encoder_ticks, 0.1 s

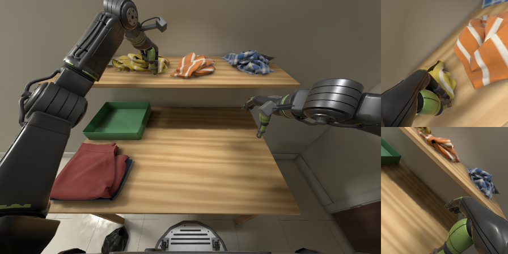R joints 110 71 -93 135 -114 70 -120, 433 -219 295, 17 3 -98, 97 17 18, 96, tips 15 -12 123, 21 105 124, 4 106 126, -12 107 121, -28 103 103. L joints 94 19 -55 58 57 -88 21, 666 152 377, 0 0 -100, -99 15 0, 0, tips 15 -39 125, 17 -52 126, 6 -44 68, -10 -40 60, -21 -39 54. Torso joints 394. Base. Head 0 46. Camera 103 -1 604, 70 0 -72, 0 -100 0
3297,2852,986,3583,746,2840,685,96,15,-12,123,21,105,124,4,106,126,-12,107,121,-28,103,103,3113,2270,1424,2705,2696,1050,2292,0,15,-39,125,17,-52,126,6,-44,68,-10,-40,60,-21,-39,54,394,0,0,2048,2047,2570

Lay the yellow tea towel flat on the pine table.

3298,2853,986,3584,746,2841,685,96,15,-12,123,21,106,124,4,107,126,-13,107,121,-28,104,103,3135,2261,1429,2687,2699,1036,2284,0,20,-78,104,24,-15,104,6,-44,65,-10,-41,57,-21,-40,52,394,0,0,2048,2047,2570
